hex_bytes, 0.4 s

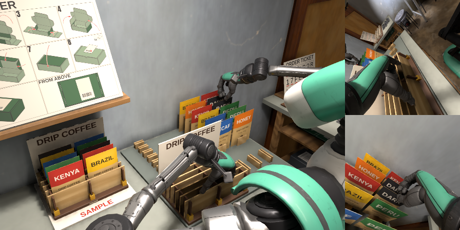R 224 607 1157, -13 97 18, -56 -22 80, 9, tips 15 35 124, 23 59 125, 6 59 125, -10 40 66, -21 39 60. L 152 680 724, -9 98 15, -83 1 -56, 73, tips 15 13 123, 15 -106 124, 6 -44 75, -10 -40 66, -21 -39 59. Base. Camera 784, 1 52 85, 100 -2 0

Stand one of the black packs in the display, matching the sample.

800800800800800800E7380080080080080080080080080080080080080080080080F7F783780080080041A800800800800800800800800800800800800800800800800800800
